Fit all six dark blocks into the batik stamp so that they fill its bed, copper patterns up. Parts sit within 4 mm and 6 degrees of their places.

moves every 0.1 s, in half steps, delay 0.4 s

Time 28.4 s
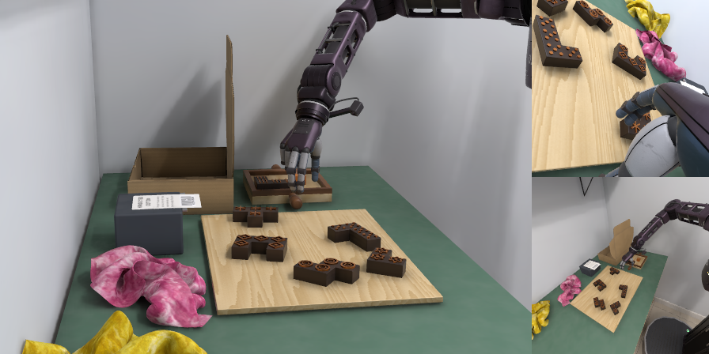C516 R522594568502600499454500411067t513499605i520579606m506579605r492534555l482533550e561510632

hold
hold
hold
hold
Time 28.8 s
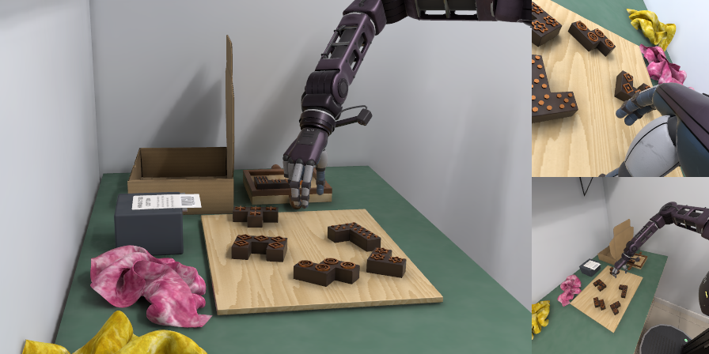C516 R523594547502600500454500411067t513499605i520579606m506579605r492534555l482533550e563510612

hold
R501498494500500500500
hold
hold
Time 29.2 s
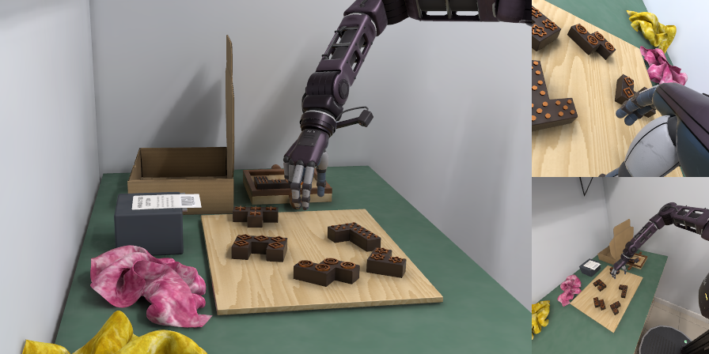C516 R523594547502600499454500411067t513499605i520579606m506579605r492534555l482533550e563510611

hold
hold
R510500493500510500500e498492497
R519504488502520499500e501502504
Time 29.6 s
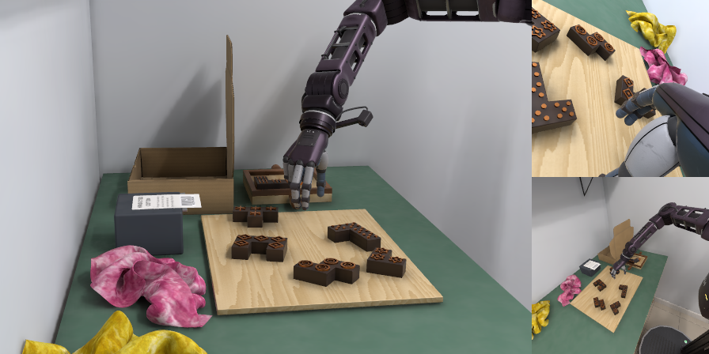C516 R522594546502600499454500411067t513499605i520579606m506579605r492534555l482533550e563511611

R530504480502530499500
R533506478501538502500
R532504476501546504500
R538504471502554503500
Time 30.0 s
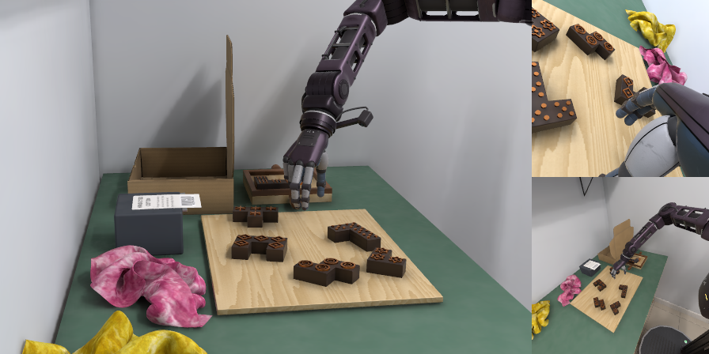C516 R523595546502600499451500413067t513499605i520579606m506579605r492534555l482533550e563510610

R545504466502564503500
R542504469501556504500
R527506480500540503500
R516506488500520500500
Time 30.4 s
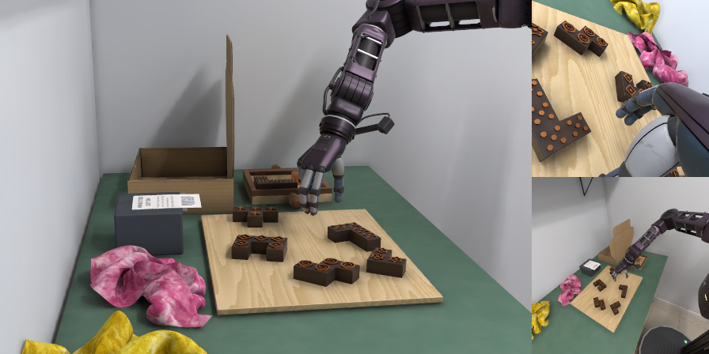C516 R529596542502600500432501427067t513499605i520579606m506579605r492534555l482533550e566520614

R506504495500508500500
hold
hold
R502512499
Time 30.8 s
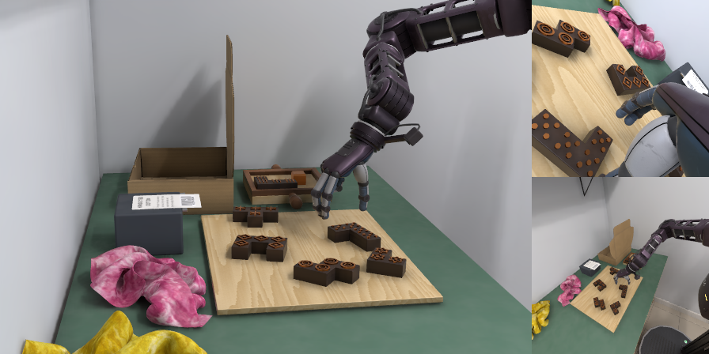C516 R536597537500600500410500456067t513499605i520579606m506579605r492534555l482533550e566531611

R502526499
R502530499
R502528499
R502518499
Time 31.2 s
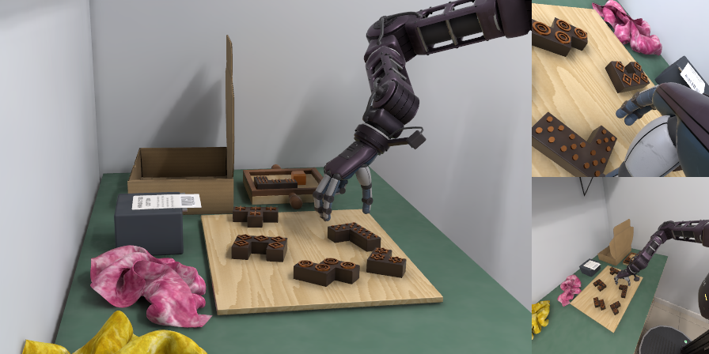C516 R537597537500600500409500460067t513499605i520579606m506579605r492534555l482533550e566532610

R502512499t500505500i500497500m500495500
hold
Rt500505500i500497500m500495501
Rt500505500i500497500m500495500
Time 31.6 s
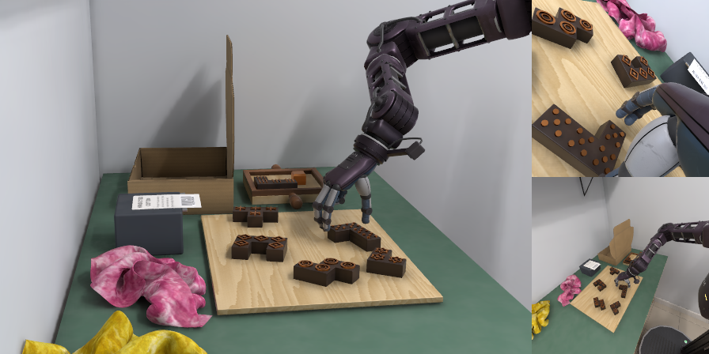C516 R537602537500600500409500459067t513499605i520579606m506579605r492534555l482533550e567535610

Rt500505500i500497500m500495500
Rt500504500i500497500m500495500
Rt500499500i500497500m499500500
Ri500496500
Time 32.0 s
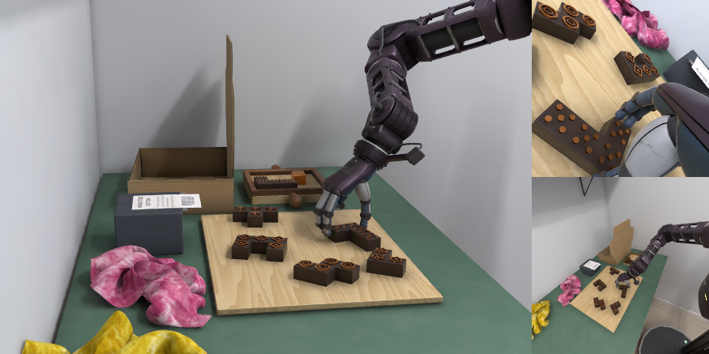C516 R537604537500600500409500459059t513504605i520577606m506574605r492534555l482533550e567536609

hold
Ri500496500
Rt500505500i500499500m500498500
Rt500512500i500497500m500495500r500500498l501500499
Rt501519498i500493499m500491498l501500498
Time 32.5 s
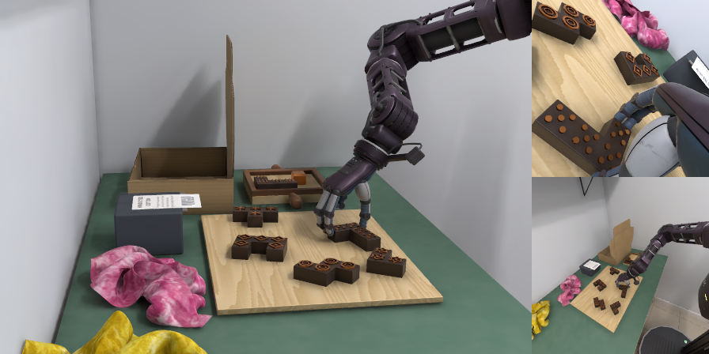C516 R537604537500600500409500459054t513505605i520572606m505572605r492534555l482533550e567536609

Rt501519498i500492499r500500497
Rt501519498i499490499m500490498l501500498
R502492499m500490498r500500498l500500498
R503480498r500500498
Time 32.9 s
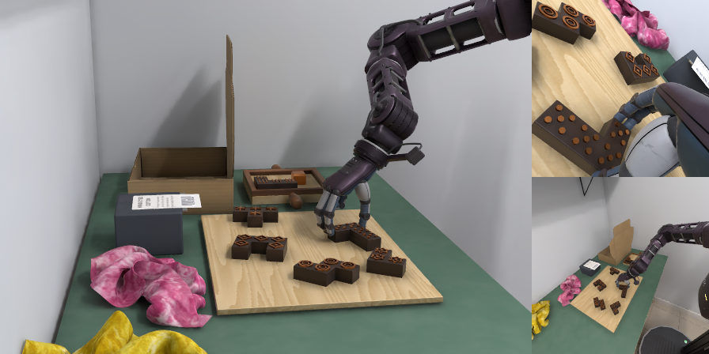C516 R537604537500600500409500459051t513507605i520571606m505571605r492534554l482533549e567536609

R500462497r500500498l500500498
R500452500e495468506
R500460513r500500498l500501498
R496474531502502499500
R491482564502506499500
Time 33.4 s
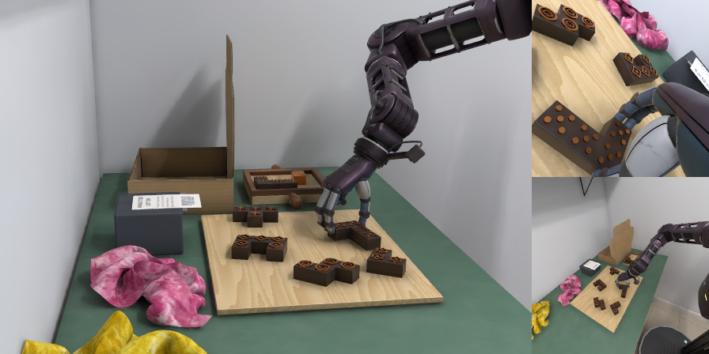C516 R537602537500600500409500459050t513508605i520570605m505570605r492534551l482533546e567535610

R487482592500508500500r499501499l500501499
R482486613500510500500
R481492622500510500500e567468572
R480498623500512500500r500501499l500501499e566464565
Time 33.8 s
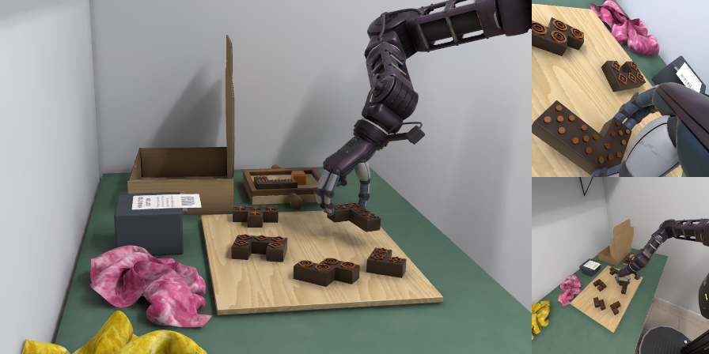C516 R536595539500600500408500460050t513508605i520570605m505570605r492533549l482534544e567530613

R481500624500512500500
R481500624500510500500
R481498624500510500500
R480498623500512500500
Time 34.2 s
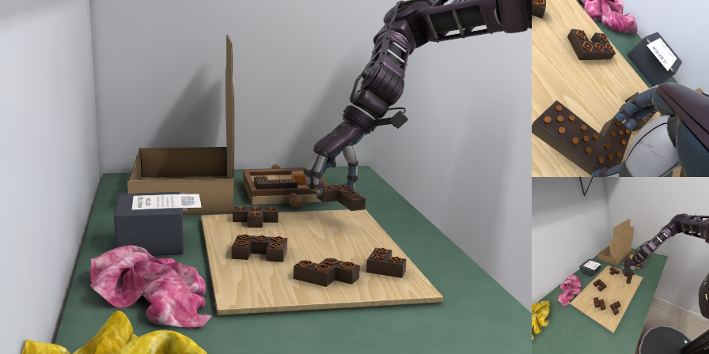C516 R533593560500600500406500466050t513508605i519570605m505570605r491534548l482534544e578524627

R480498623502512499500m500490499r500501499
R480500623503510500500
R480500623501510502500
R482500619501510502500
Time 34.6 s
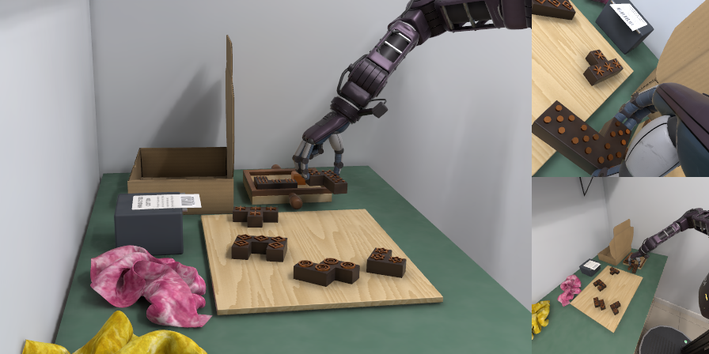C516 R529593586500600500404500473050t513508605i519570605m505570605r492535548l482535543e592519637

R483502608500510500500
R486502581500508500500
R491502552
R497500522503502500500
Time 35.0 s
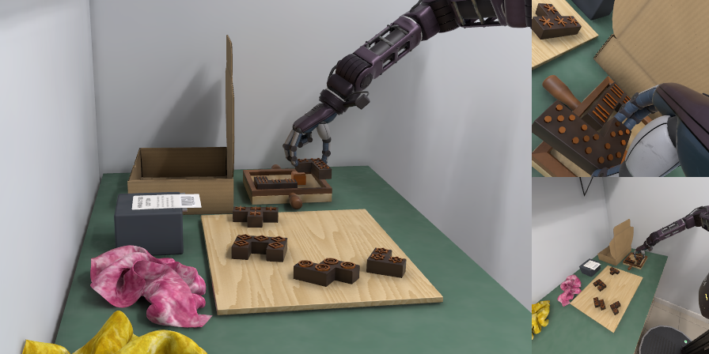C516 R525593611500600500402500480050t513507605i519570605m505570605r492536547l482535543e600516641

hold
hold
hold
hold
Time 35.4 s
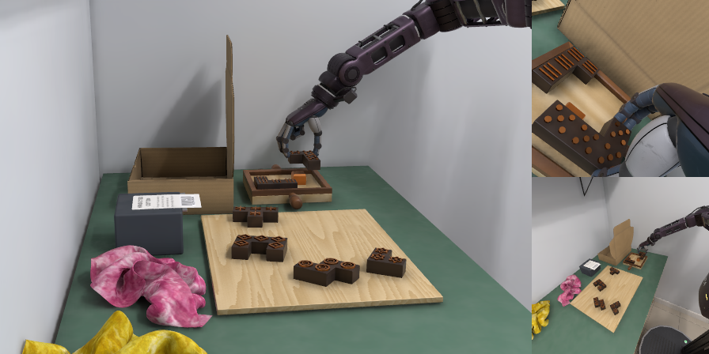C516 R522594628500600500401500485050t513507605i519570605m505570605r492536547l482535543e601516642

hold
R500500497
hold
hold
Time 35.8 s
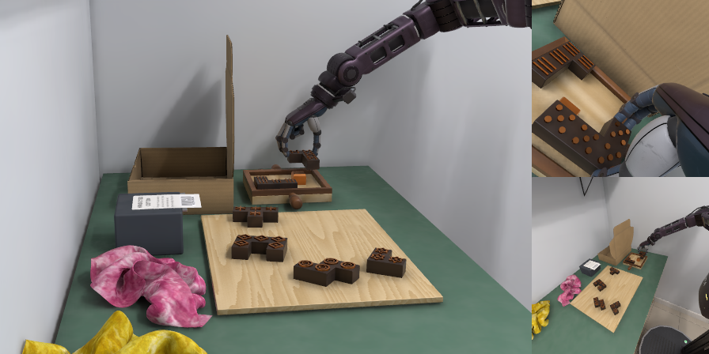C516 R522594629500600501401500485050t513507605i519570605m505570605r492536547l482535543e601516642

hold
R502504499497500500500
R500510500
R500514500
R500514497
R500516497e489500496
R500518497e488500494
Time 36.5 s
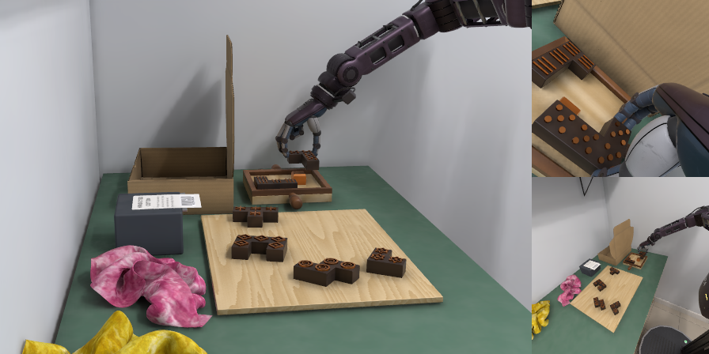C516 R521594629500600500401500485050t513507605i519570605m505570605r492536547l482535543e601516642

R500518497
R503520498
R500516497
R502514499
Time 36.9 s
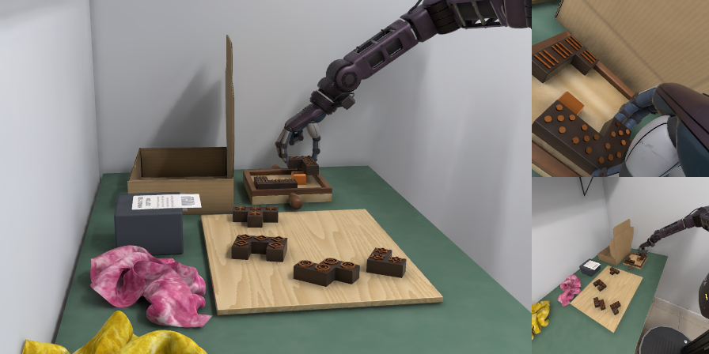C516 R521598630501600499401501485050t513507605i519570605m505570605r492536547l482535543e599517641

hold
hold
hold
R502500499t500510499i500495500m500495499
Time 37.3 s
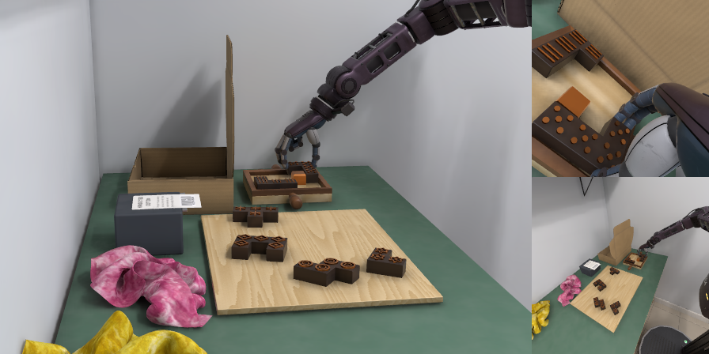C516 R521601629500600499401500485050t513507605i520570605m505570605r492536547l482535543e597518640

Rt500499500i500499500m500499500
Rt500498500i500502500m500502500
Rt500496500i500504500m500504500
Rt500496500i500505500m500504500
Rt500498500m500503500
Rt500499500m500503500r500499501l500499501
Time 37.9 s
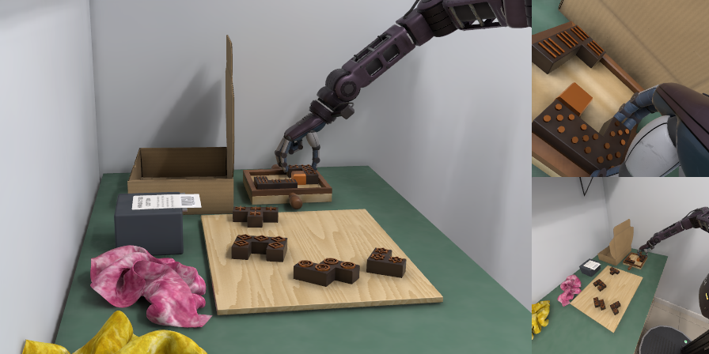C516 R521602629500600499401500485052t513506605i520571605m505571605r492536547l482535543e597518640

Rr500497503
R500496497t499500500m500501500r500499505l500498504
R500490497r500499504l500499503
R502480496l501499505
R502472496r500500502
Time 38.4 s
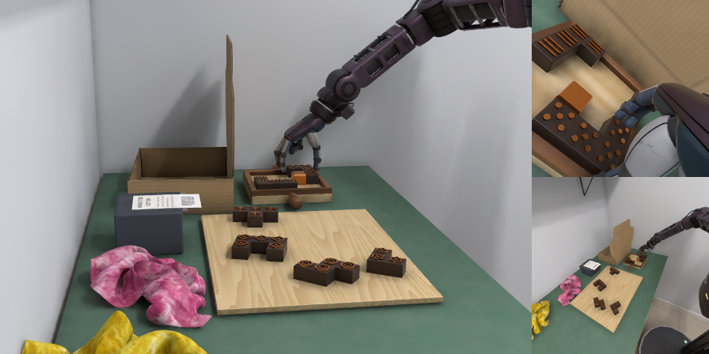C516 R521602630501600499401500485061t513502605i520576605m505575605r492536547l482535543e597518640

R501472494500506500500t500512500i500488500m500488500r500500504l501500503
R498482487500514500500l500500502
R493492478499528498500t500511500i500490500m500489500
R489496466500542500500t500503500i500496500
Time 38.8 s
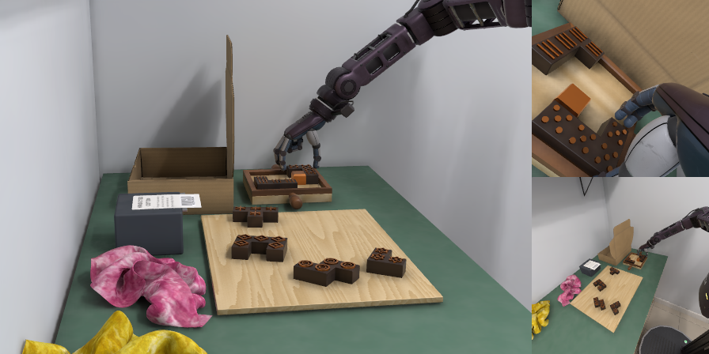C516 R521601630501600499401500485061t513502605i520576605m505576605r492534552l482533547e598518640

R486496461502554499500t500502500
R481494454501566502500t500503499i500497499m500497499l500500499
R478494447501578502500t500501500i500499500m500500499l501500500
R476496441501584502500i500501500m500501500
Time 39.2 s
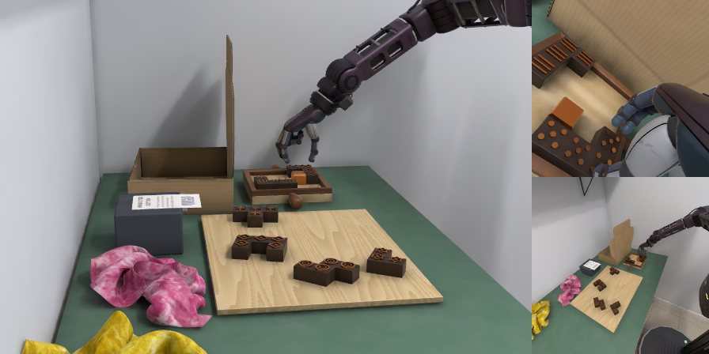C516 R521597628501600499400501495039t513513605i520565605m505565606r492534555l482533550e599517641

R477498440500586500500i500501500e423520448
R478500441500584500500e416520435
R478500441502584499500e407510420
R481502442502582499500e407488410
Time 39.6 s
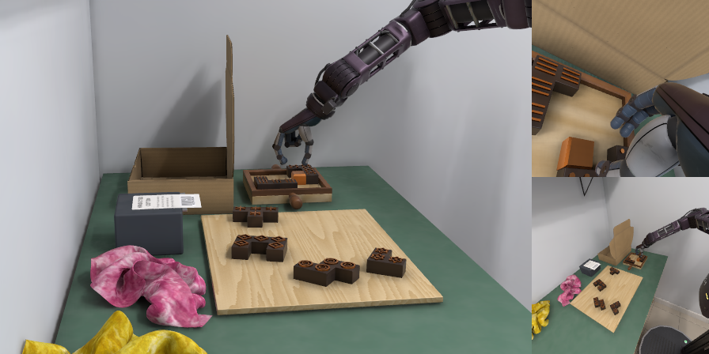C516 R517596619501600499407501538033t513516604i520562605m505562605r492534556l482533550e592520637

R482500446502576499500e411464402
R484494459502558499500e432462416
R489492476502538499500e458472441
R496496488500520500500e479488468
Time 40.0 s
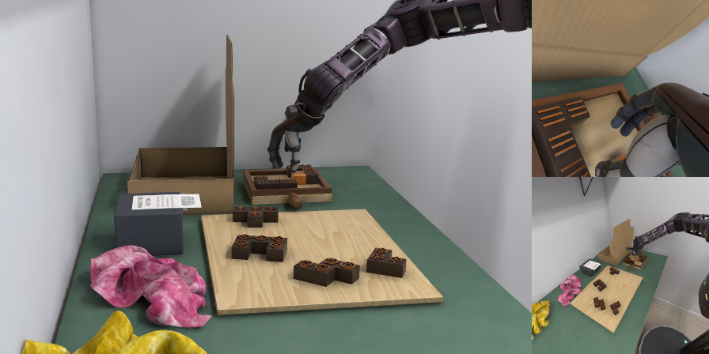C516 R512596608500600499443501582035t513515605i520563605m505563605r492534556l483533550e576523625

R501498494500508500500
hold
hold
R502498499
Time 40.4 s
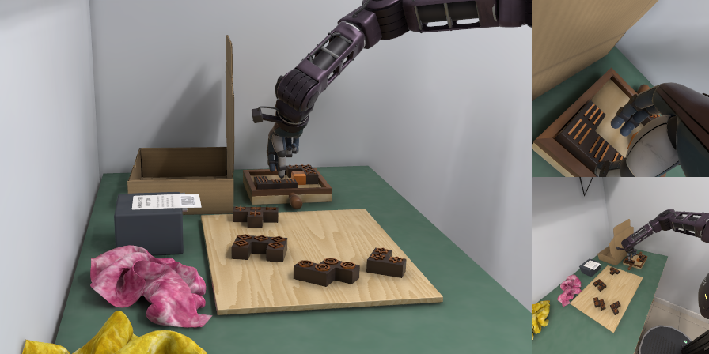C516 R509596600500600500481500598035t513515605i520563605m505563605r492534556l483533550e562517609

hold
hold
R503498500
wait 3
R503508500
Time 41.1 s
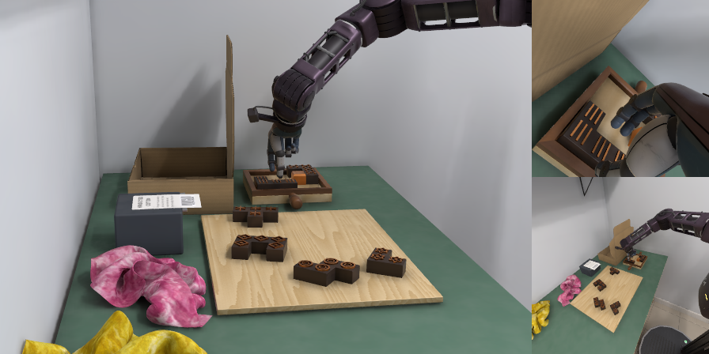C516 R509596599500600500485500599035t513515605i520563605m505563605r492534556l483533550e561517607

R504518499e497504492
R503524498e492506486
R502524499e492508486
R502518499e496506491
R502510499e499502496
Re498506497
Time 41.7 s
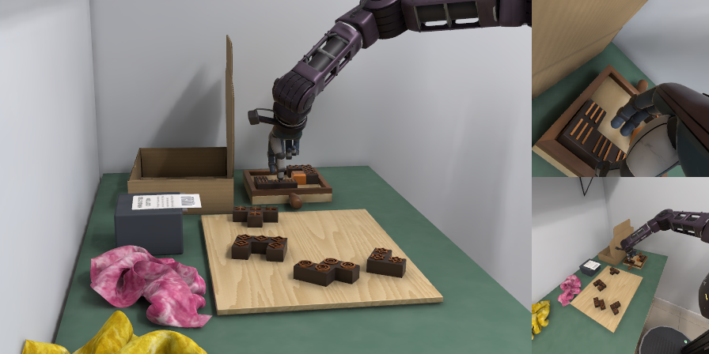C516 R509598600500600500485500599035t513515605i520563605m505563605r492534556l483533550e561517607

hold
hold
Rt500506500i500496500m500495500
hold
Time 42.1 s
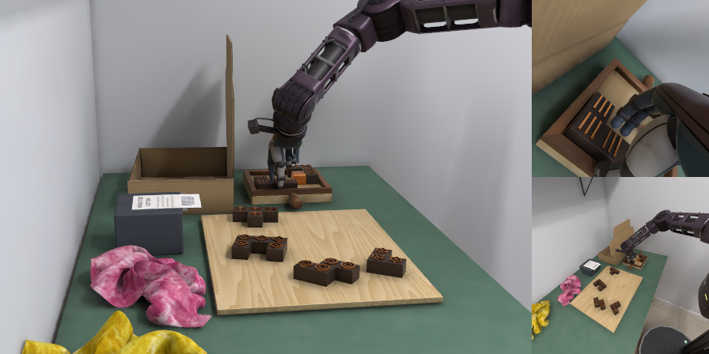C516 R509602600500600500485500599035t513515605i520563605m505563605r492534556l483533550e560518605

Rt500506500m500495500
Rt500505500i500496500m500495500
Rt500501500m500495500
Ri500498501m500500499
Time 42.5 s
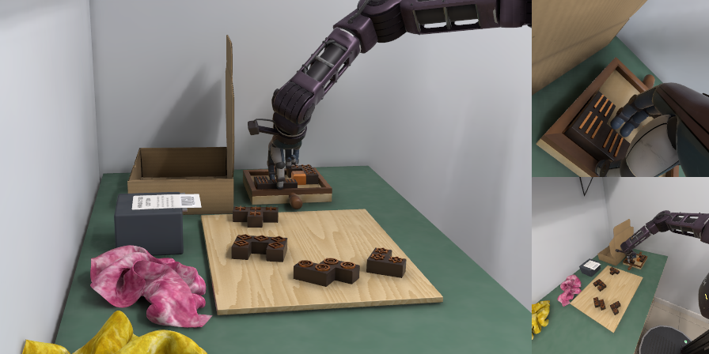C516 R509602600500600500485500599031t513518605i520561605m505561605r492534556l483533550e560519605

Rt501508498i499499500m500497499r500500499l500500499
Rt501516496i499496499m500494498r500500497l500500498
Rt502520494i499493498m499491497
Ri499492497l500500498
Ri499491497m499490496r500500498l500500498
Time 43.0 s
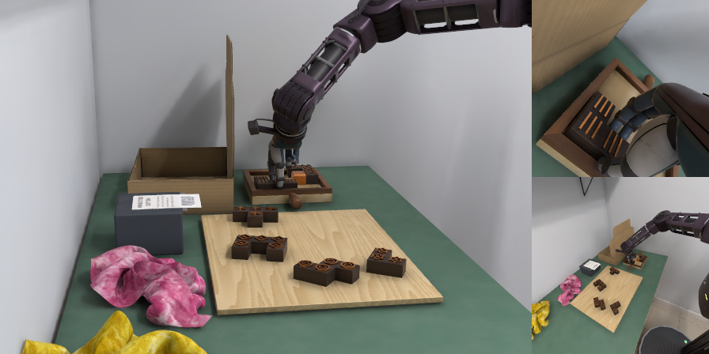C516 R509602600500600500485500599025t513520605i520558606m505558605r492534556l483533550e560519605

Rr500500498
Rt501518495r500500498l500500498
hold
Rr500500498l500501498
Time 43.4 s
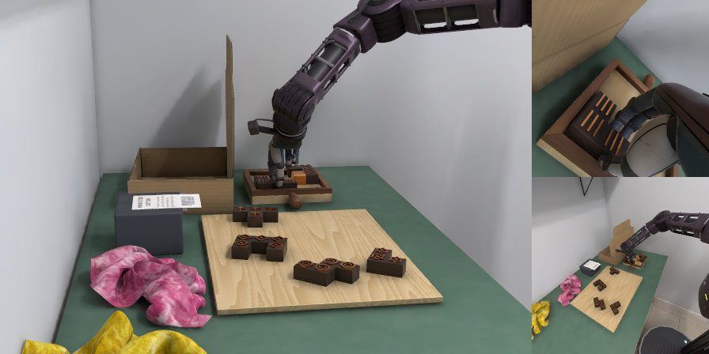C516 R509602600500600500485500599022t513523604i520558605m505557605r492534553l482533548e560519605

hold
hold
R503496498t500518494r500501498l500501498
hold
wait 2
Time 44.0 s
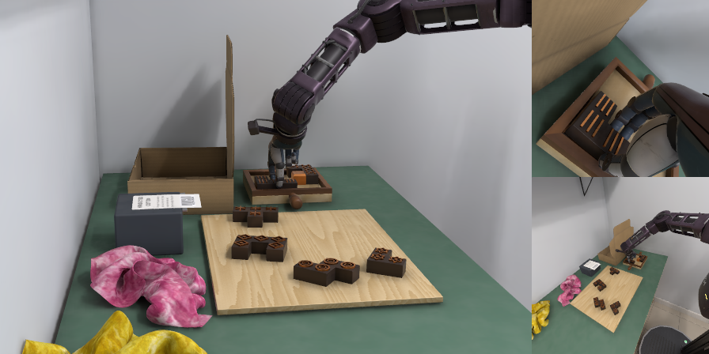C516 R509602600500600500485500599022t513523605i519558605m505557605r492533550l482534545e560519605

R502498496500498500500r499501499
R502498496500496500500
R502498496
hold
hold
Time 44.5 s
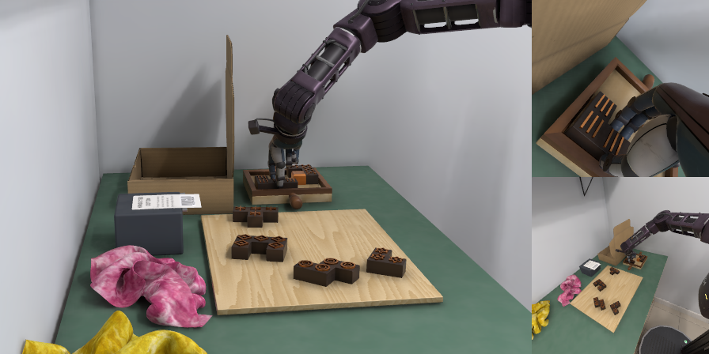C516 R509602599500600500485500599022t512523604i519557605m505557605r492534548l482535543e560518605

Rt500509498i500496499m500495499
Rt500499500i500499500m500499500
Rt500498500i500502500m500502500
Rt500496500i500504500m500504500
Ri500504500m500504500
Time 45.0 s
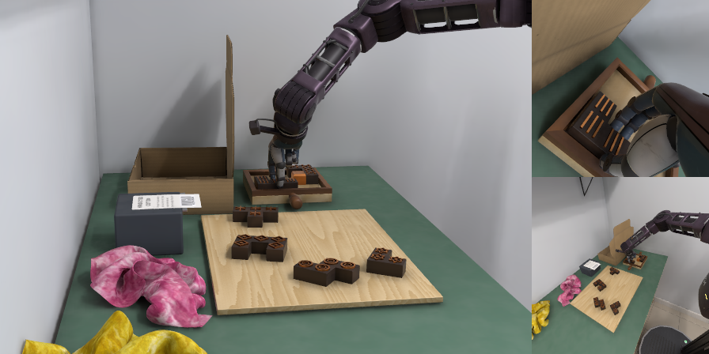C516 R509602599500600500483500599022t512523604i519557605m505557605r491535547l482535543e560518605

Ri500502500
Rt500498500r500499503l500500502
Rl500499503
R502496499r500499506l501498505
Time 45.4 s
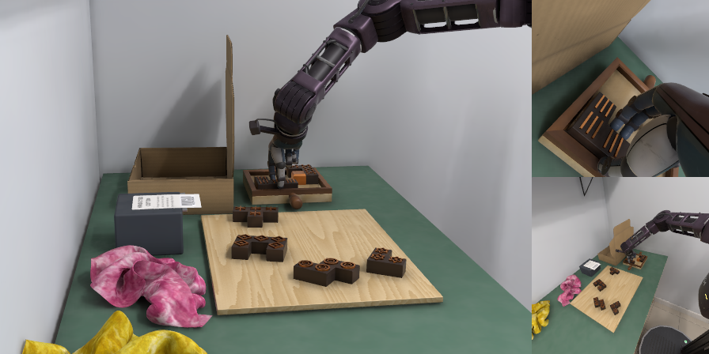C516 R509602599500600500483500599029t512519605i520560605m505560605r491535547l482535543e560518605

R502490499l500499503
R502480499m501500500r500499503l500500503
R503472498r500500502l500500501
R506472491t501488500i500512500m500512500r500500502l500500501
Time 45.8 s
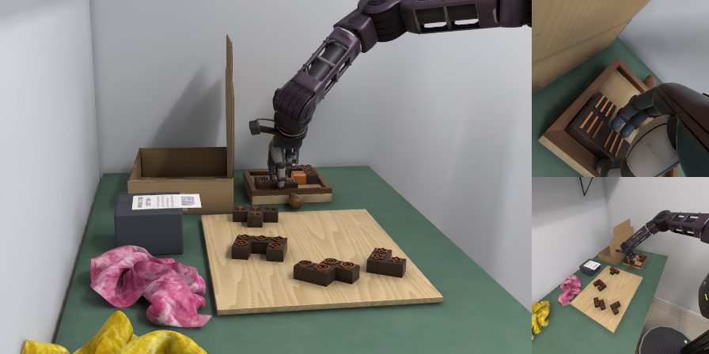C516 R509602599500600500483500599032t512517605i520562605m505562605r491534549l482535544e560518605

R514482479500502503500t501483500i500518500m500517500l500500501e497484500
R526490455499506508500i500515500e492478486
R540492427500508513500e486476475
R541492404499510516500e479478458
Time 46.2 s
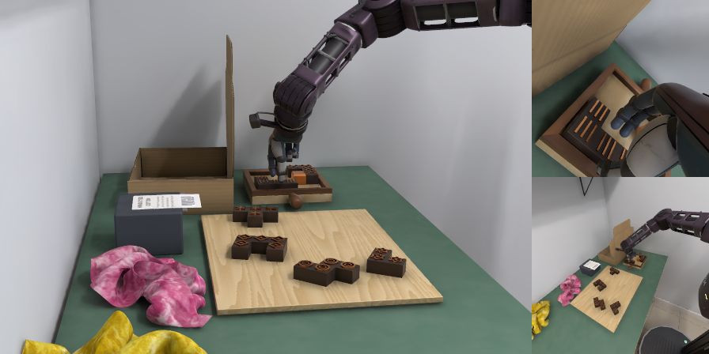C516 R509598599500600500483500599033t512516605i520562605m506562606r491533554l482533548e560516606

R530496397498512517500e473488440
R506496398497514520500e471490424
R481500402497514520500e470500410
R456506408499512518500e474510399
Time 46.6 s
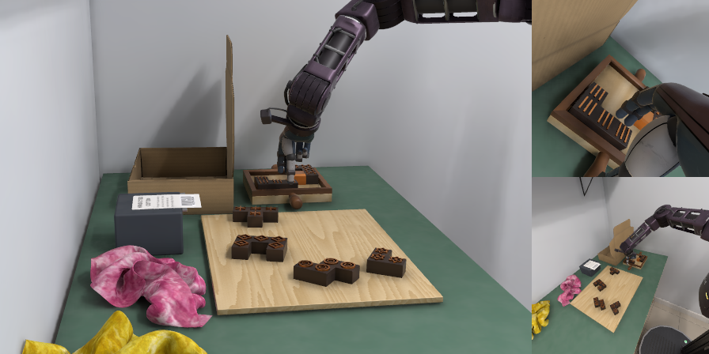C516 R514596588493600499487500599066t513500605i520579605m505578606r491533555l482533549e559512604

R435508416501510514500
R432510433500508510500e490530407
R448508454499506506500
R471504474500504503500
